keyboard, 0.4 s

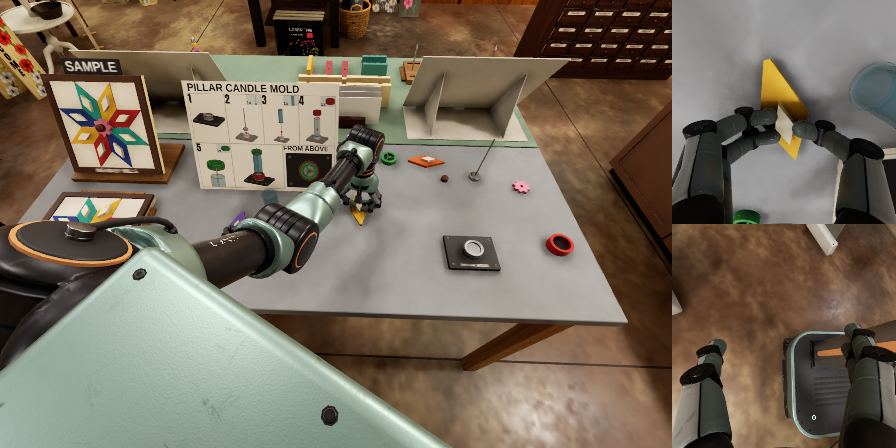R 180 923 -374, -45 78 -43, -84 -22 50, 126, tips 0 -75 146, 12 74 147, -12 74 147. L 66 695 547, 0 100 0, -98 0 22, 12, tips 0 17 129, 12 -14 130, -12 -10 130. Base. Head 32 55. Camera 1553, 0 82 57, 100 0 0

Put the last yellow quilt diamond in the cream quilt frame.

L> a1 e14 x12 thumb 0 -1 1 index 0 1 0 middle 0 2 0
